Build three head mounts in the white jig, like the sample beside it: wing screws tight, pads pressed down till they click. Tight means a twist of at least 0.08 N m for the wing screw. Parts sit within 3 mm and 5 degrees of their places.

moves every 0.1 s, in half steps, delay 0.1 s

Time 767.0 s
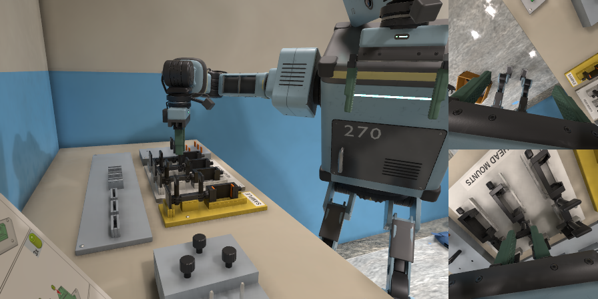C516 R470557444499600500493500400027e487513519 L569516365500600500413500549110e641473342

R500500500500612500500
R500500500500612500500
R500500500500612500500e499496501
R500500500500612500500
R500500500500614500500
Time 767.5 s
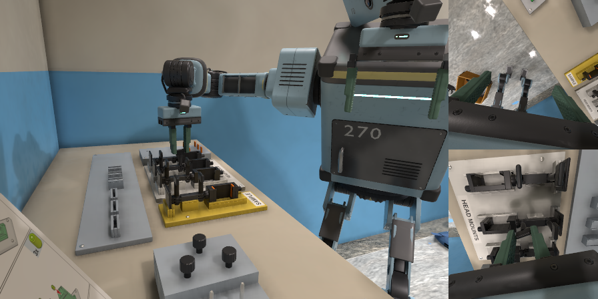C516 R470557444499600500409500458027e487512519 L569516365499600500413500549110e641473342

R500500500500614500500
R499500501500612500500
R499500501500612500500
R500500500500612500500e501494501 Le501500501
R500500500500612500500
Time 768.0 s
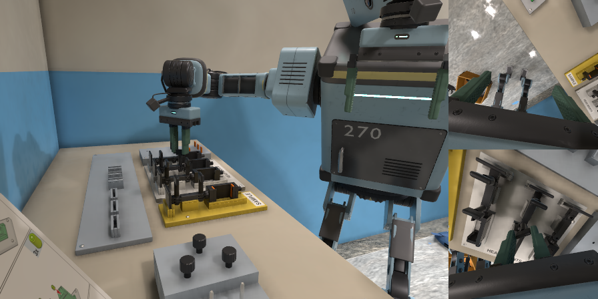C516 R470556444500600500420500560027e487513519 L569516365500600500413500549110e641473342

R500500500500612500500
R500500500500612500500
R500502500500612500500
R500502500500614500500
R500500500499614501500
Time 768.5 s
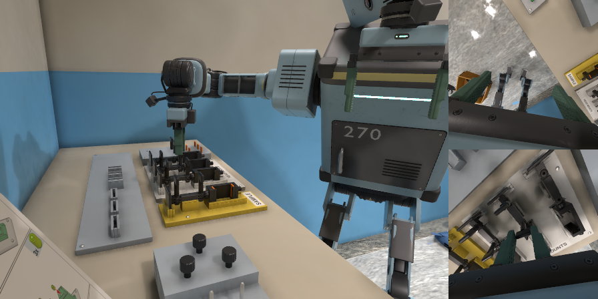C516 R470557444500600500514500599027e487512519 L569516365499600500413500549110e641473343

R500500500500612500500e500496503
R500502500500612500500
R500502500500612500500
R500500500500610500500
R500500500500578500500
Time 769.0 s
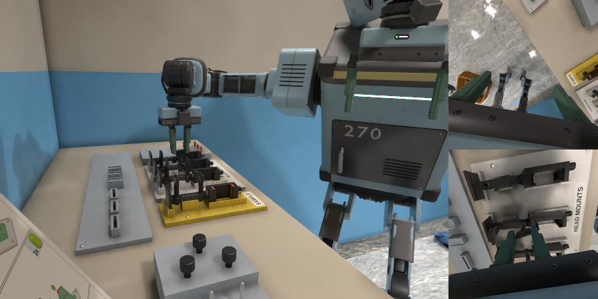C516 R470557444500600500597500526027e487512519 L569516365500600500413500549110e641472343

R500502500500534500500
hold
hold
R500500500500500500510
R500500500500500500507
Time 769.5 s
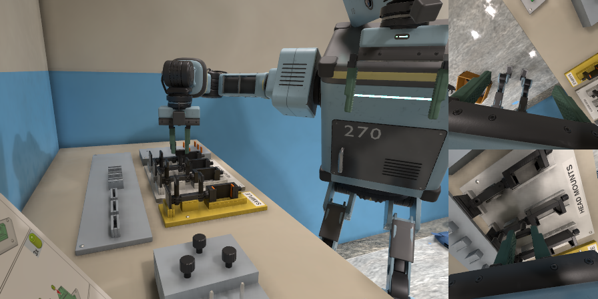C516 R470557444500600500599500511027e487513519 L569516365500600500413500549110e641472343

hold
hold
R500500500500498500500
R500500500500466500500
R500500500500420500500e499496501
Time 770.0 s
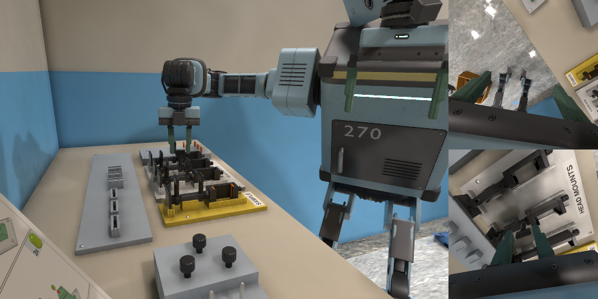C516 R470557444500600500599500515034e487513519 L569516365500600500413500549110e641472343

R500500500500394500500
R500500500500388500500
R500500500500388500500
R499500501500388500500
R499500501500388500500e499496501
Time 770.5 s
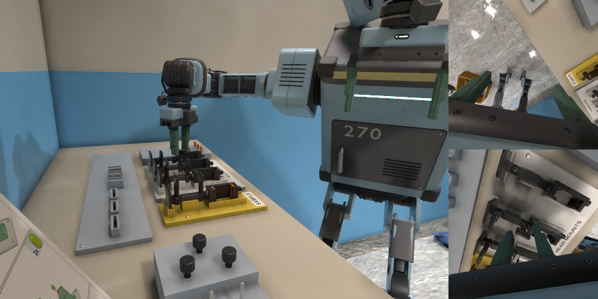C516 R470557444500600500541500591034e487513519 L569516365500600500413500549110e641472343

R500500500500388500500
R501500499501386501500
R500500500501386501500
R500500500500388500500
R500500500500388500500
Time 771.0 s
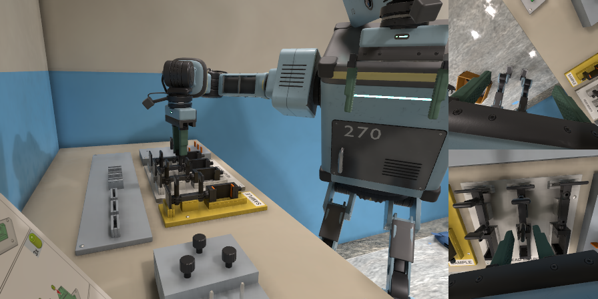C516 R470557444499600500431500572034e487513519 L569516365500600500413500549110e641473343

R500500500500388500500e497496500
R500500500500388500500
R500500500501388501500
R500500500501388501500
R500500500501388499500
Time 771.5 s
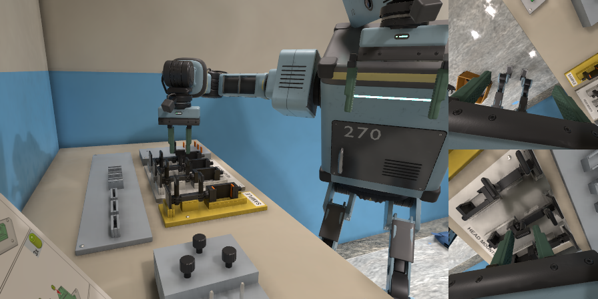C516 R470557444499600500403499474034e487513519 L569516365499600500413500549110e641473343

R500500500500388500500e497494500
R500500500500388500500
R501500501500388500489
R500500500500388500500
R500502500500388500468
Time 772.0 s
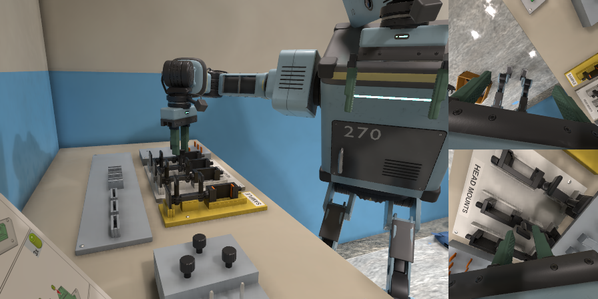C516 R470557444500600500476500403023e487512519 L569516365500600500413500549110e641473343

R500500500500422500500
R500500500500468500500
R500500500
hold
R500500500500532500500
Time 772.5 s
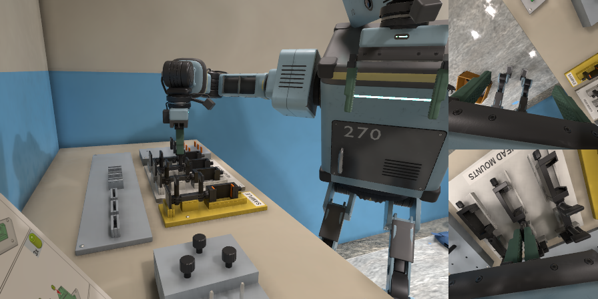C516 R470557444500600500512500401006e487513519 L569516365500600500413500549110e641473343

R500500500500576500500
R500500500500600500500
R500500500500606500500e499494501
R500500500500606500500
R500500500500606500500
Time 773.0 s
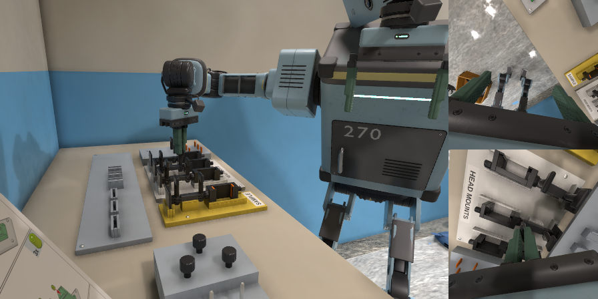C516 R470557444500600500431500428006e487512519 L569516365499600500413500549110e641472343

R500500500500606500500
R499500501500608500500
R499500501500608500500
R500500500500606500500
R500500500500606500500e497494500
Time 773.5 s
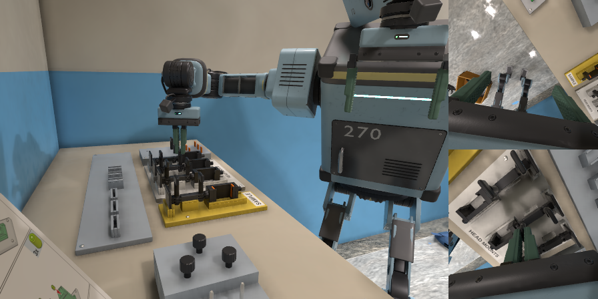C516 R470557444499600500401499511006e488513519 L569516365500600500413500549110e641473343

R500500500500606500500
R500500500500606500500
R500500500500606500500
R500500500500606500500
R500500500500606500500
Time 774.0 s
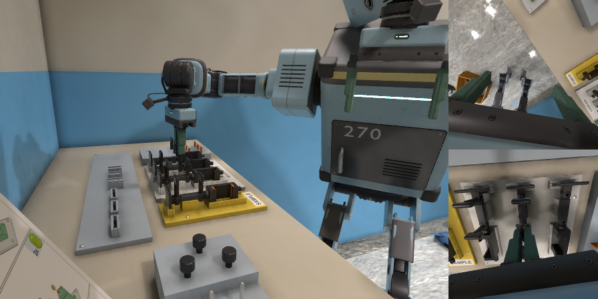C516 R470557444499600500456500590006e487512519 L569516365500600500413500549110e641473343

R500500500500606500500e499496501
R500500500500608500500
R500500500500608500500
R500500500499606501500
R500500500499592501500
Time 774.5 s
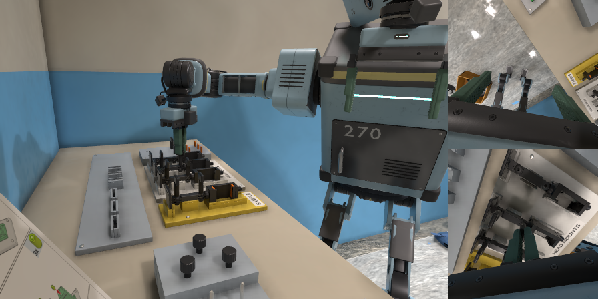C516 R470557444500600500554500584006e487512519 L569516365500600500413500549110e641472343

R500500500500572500500
R500500500500554500500
R500500503500540500500
R500500503500530500500
R500500503501524499500
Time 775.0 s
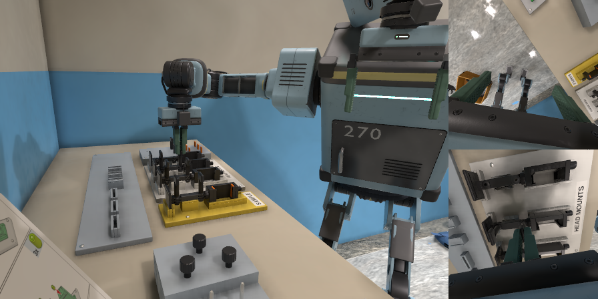C516 R470557444499600499590501543006e488513519 L569516365500600500413500549110e641473343

R500500503503514500500e497492500
hold
hold
R499500501500500500528
hold
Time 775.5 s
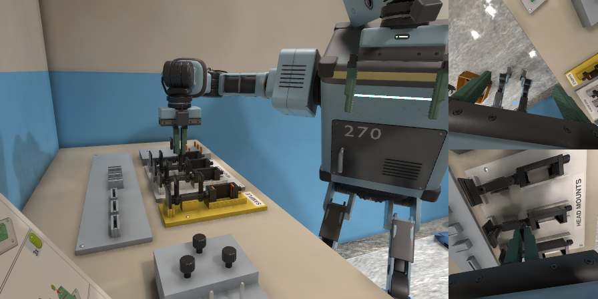C516 R470557444500600499594501535008e488512519 L569516365500600500413500549110e641472343

hold
hold
R500500500501500501504
R500494500
R501488501
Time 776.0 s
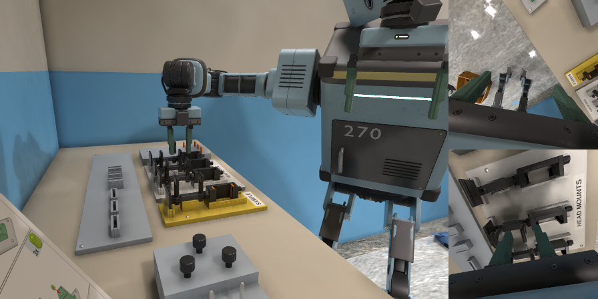C516 R470557444499600500594501535038e487512519 L569516365500600500413500549110e641472343

R497478514500486500500
R490470535500466500500
R483474559501444499500
R480484576501426499500e535516547
R478490585500418500500e544514552
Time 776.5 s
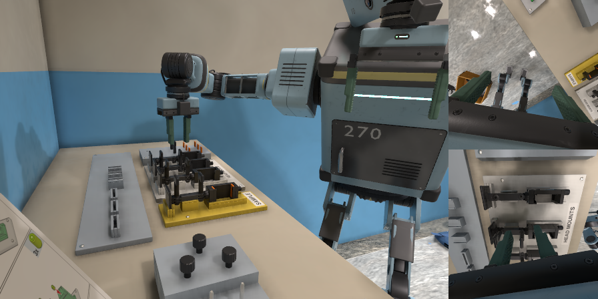C516 R467551456500600500573500568038e493515527 L569516365499600500413500549110e641473343

R478494585500418500500
R478498582501418501500
R479504583501418501500
R478508582501418501500e544498538
R479512581503420500500e545484539
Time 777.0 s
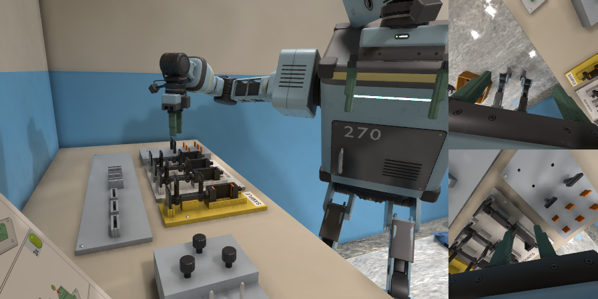C516 R461550477499600499512501599038e503519536 L569516365499600500413500549110e641473343

R480522574503430500500
R483530559500444500500
R490524533500466500500
R499514510
hold
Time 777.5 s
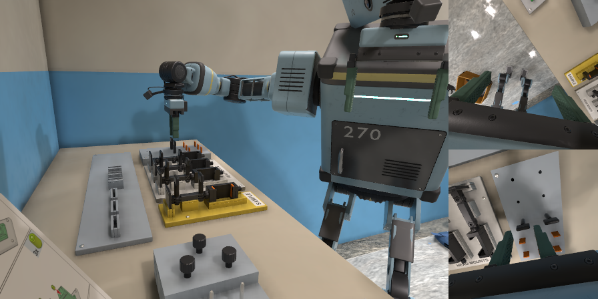C516 R457556492500600500463500593038e513519544 L569516365499600500413500549110e641473343

hold
hold
R500508500
R500518500
R500526500
R500528500
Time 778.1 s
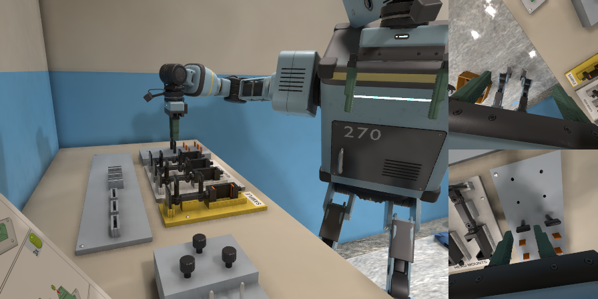C516 R457559492500600500463500593038e513519544 L569516365500600500413500549110e641473343

R500522500
R500514500
hold
R500502500
R500500500500500500462
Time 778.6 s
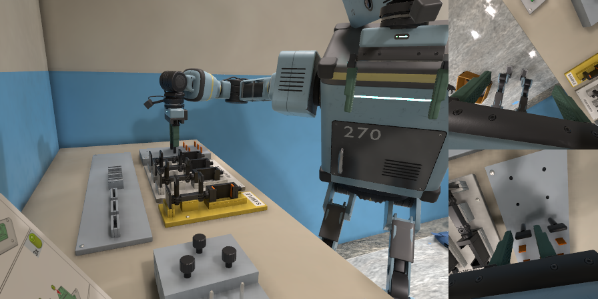C516 R457564491500600500463500593038e514520544 L569516365500600500413500549110e641473343

hold
hold
hold
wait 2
R500492500
R500482500
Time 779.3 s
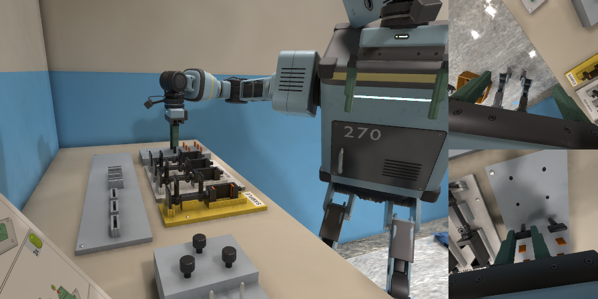C516 R457563492500600500463500593027e514520544 L569516365500600500413500549110e641473343

R500470500
R499462496
R494462477
R490464456
R481470431e446476463
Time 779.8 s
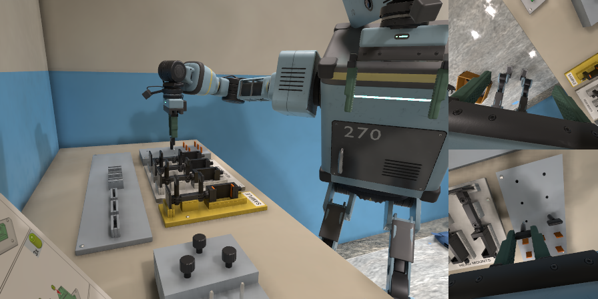C516 R456554488500600500463500593027e511519543 L569516365500600500413500549110e641473343

R477474412
R476482402
R474488404
R480502421
R487510442
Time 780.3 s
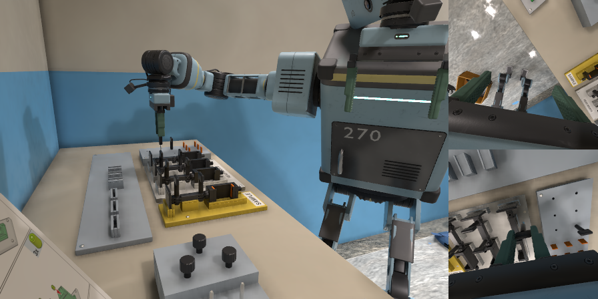C516 R450549464500600500463500593027e494514528 L569516365500600500413500549110e641473343

R493512470
R497510492
hold
hold
hold
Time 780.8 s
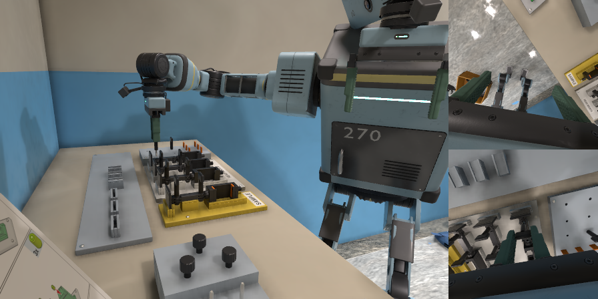C516 R449551459500600500463500593027e490513523 L569516365500600500413500549110e641473343

R500502500
R501504499
R503508497501500501500
R501510499
R500510500
R500512500
